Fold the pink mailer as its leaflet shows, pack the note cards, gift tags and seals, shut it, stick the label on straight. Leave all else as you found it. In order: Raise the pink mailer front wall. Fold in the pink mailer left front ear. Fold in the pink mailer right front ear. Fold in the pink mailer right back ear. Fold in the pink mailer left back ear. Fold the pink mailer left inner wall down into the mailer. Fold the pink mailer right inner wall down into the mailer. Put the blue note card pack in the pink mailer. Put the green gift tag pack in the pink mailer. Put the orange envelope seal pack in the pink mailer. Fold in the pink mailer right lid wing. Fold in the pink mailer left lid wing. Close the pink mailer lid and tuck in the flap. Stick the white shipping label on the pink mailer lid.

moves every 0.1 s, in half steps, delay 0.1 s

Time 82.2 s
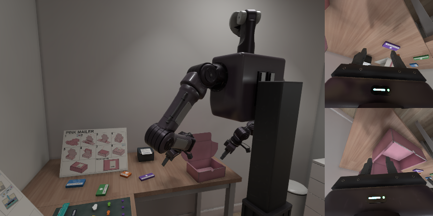C509 R604624513461587531447506416039e695522512 L506624492458584533441502419071e497552397

R516500488497464494500 L411500479500466497500
R516500488500464494500 L410500478499464499500
R516500485500464494500 L410500478499464499500
R516500485497464494500 L410500478499466499500
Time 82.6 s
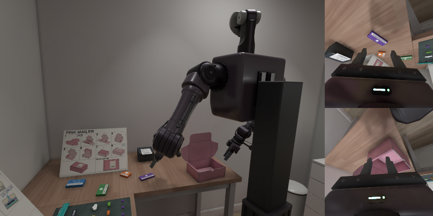C509 R607624510458589518473506404039e697516512 L486624487453586520464502407071e505554391

R516500488497464494500 L411500479499466499500
R518500489498464493500 L411498479500466497500
R518500486498462493500 L412498477500464497500
R518500486497462494500 L412500477499464499500
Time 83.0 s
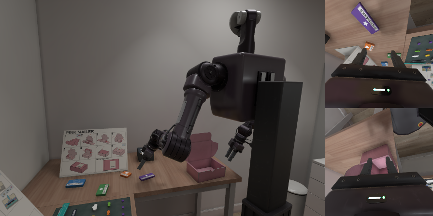C509 R611624507459591504501505400039e699512512 L466625483451587506491502400071e513559394

R518500486497464494500 L414498479499466499500
R519498488498464493500 L414498479498466496500
R521498486498464493500e493496510 L421498480498468496500
R521500486497464494500e491496513 L453498487500480500500
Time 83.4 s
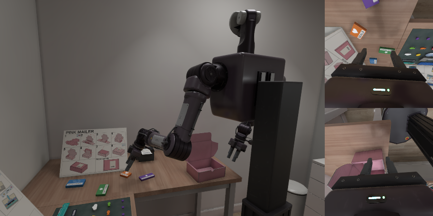C509 R615624505464593492529503404039e699511512 L446625478454588492518501402071e513562404

R518500486498466496500 L486498495
R512500492500480497500 L500498497
hold
hold
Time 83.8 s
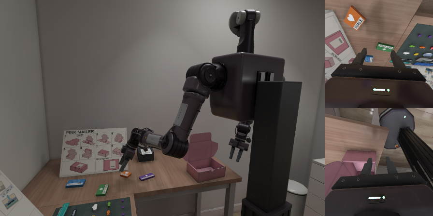C509 R619624503470594483550500414039e697510514 L440625476455588488527500404071e512562408

R499498499500500500500
hold
hold
R500500497 B501505498
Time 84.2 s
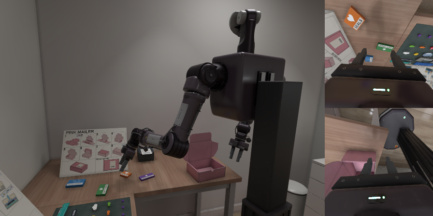C509 R619624503471594483551500414039e697510514 L440625476455588488526500404071e512562408

B502516496
B504527493
B505537490
B507546488
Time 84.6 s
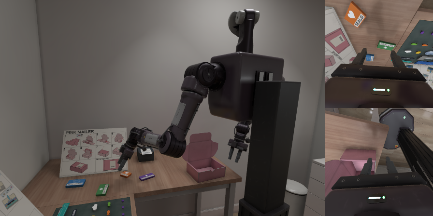C509 R615624501470594483549500413039e692510511 L436624477454588488525500403071e505562407

B508553487
B508556485
B508557484
B508557485
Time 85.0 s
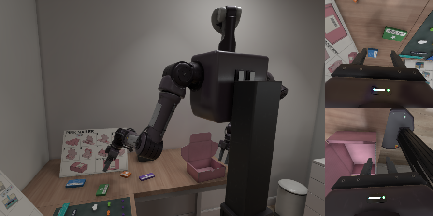C509 R594624493470594484546500411039e674510501 L415625476454588490521500402071e483562404

B508555486
B508550487
B507544488
B505536490
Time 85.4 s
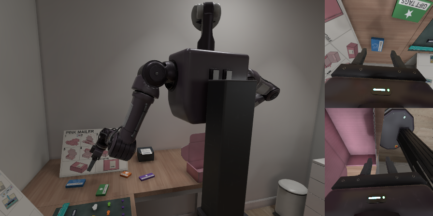C509 R574624486469594486542500409039e653510490 L393625477454588493517500401071e458562402

B503526493
B502515496
hold
hold
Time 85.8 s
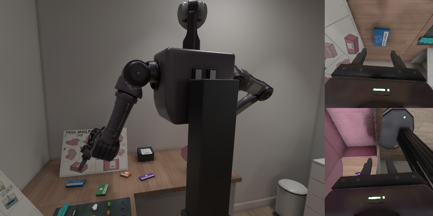C509 R562624483469594486540500408039e643510485 L382625478454588494514500401071e445562401

hold
hold
hold
L490528493
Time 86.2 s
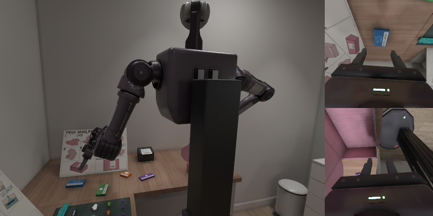C509 R564624483468594486540500408039e643510485 L384624479453588493514500401071e446562401

L487552491
L488558489500498500500
L490552491
L495532493
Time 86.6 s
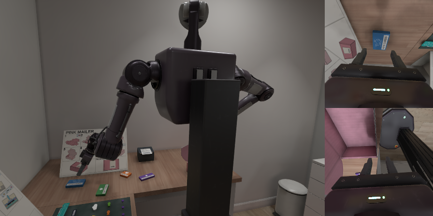C509 R563624483469594486540500408039e643510485 L381634477454588493515500401071e447563404

hold
L500500497
hold
L497504497
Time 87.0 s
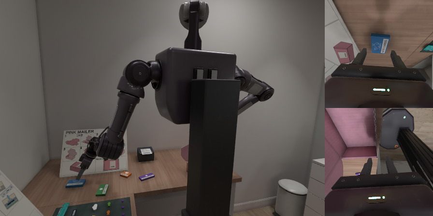C509 R563624483469594486540500408039e643510485 L380638476453588493515500401071e448564405

L487524496
L476546494500500500497
L476546494
L483534495
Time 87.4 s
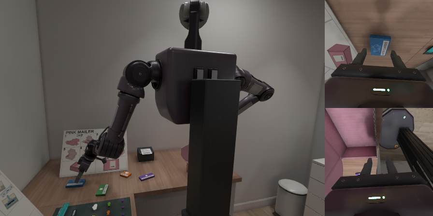C509 R564624483469594486540500408039e643510485 L377644476453588493515500401071e447564408

L487524496500500500497
L491516495
L497506497500500500497
hold
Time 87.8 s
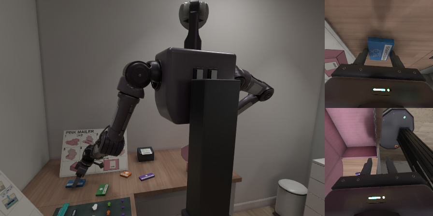C509 R563624483469594486540500408039e643510485 L374650475454588492516500401062e447563413

L500498500501500499497
hold
L500498497500500500497
hold
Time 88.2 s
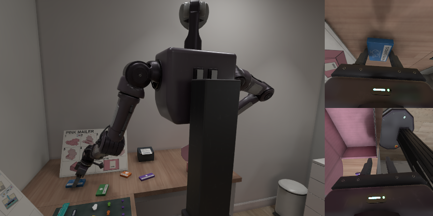C509 R564624483469594486540500408039e643510485 L374650475454589493516500401059e447563413

hold
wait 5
L500454497
L503412497
L518402495500504500500
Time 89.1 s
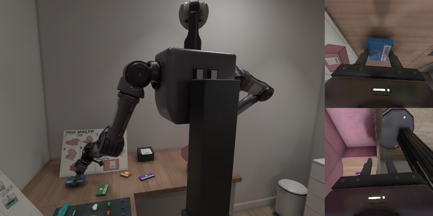C509 R563624483469594486540500408039e643510485 L374640475454588493516500401059e447564408

L539412495500510500500
L565436494500516500500
L587464493500524500500
L600486494500526500500e505486435
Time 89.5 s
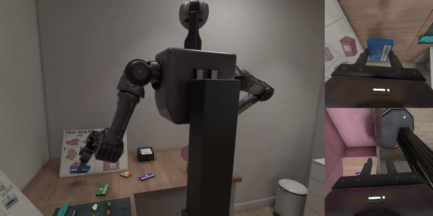C509 R563624483469594486540500408039e643510485 L384627475453588498506500400059e449563398

L603494493500526500500
L602498495500528500500
L602500495500528500500
L602500495500528500500
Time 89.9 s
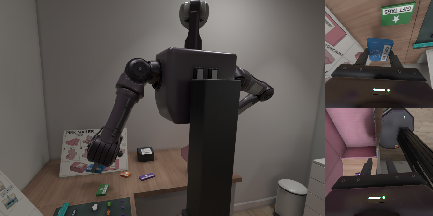C509 R564624483469594486540500408039e643510485 L407626474454588508484500401059e449559385

L602498498500528500500
L603498499500528500500
L603500502500528500500
L602500503501526499500
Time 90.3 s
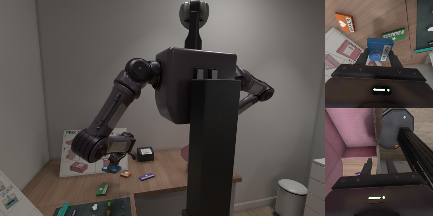C509 R564624483469594486540500408039e643510485 L430625474456588517463500407059e439553380

L604498505500526497500
L607498507499528499500
L605500509500528500500
L605500509500528500500e479504594
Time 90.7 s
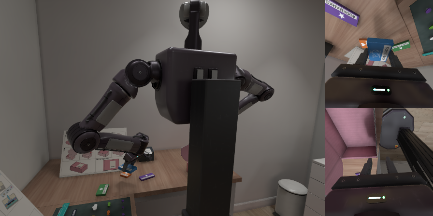C509 R564624483469594486540500408039e643510485 L453625476461588526445501416059e428550392

L607500510499530499500e495508595
L607498513499530499500e512512591
L606498515499528499500
L603498518500528500500
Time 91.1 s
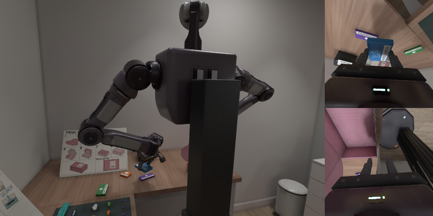C509 R564624483469594486540500408039e643510485 L476625480467588534428500430059e426552414

L604498519500528500500
L603496520500528500500
L603496520499528499500
L603498520499528499500
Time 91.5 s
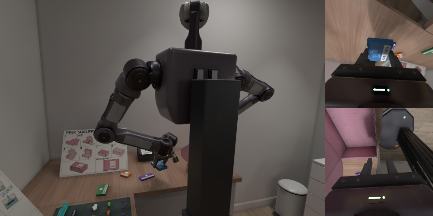C509 R564624483469594486540500408039e643510485 L502625486476588541414500450059e439557432

L596498516501526499500
L557496508501516499500
hold
L497498497
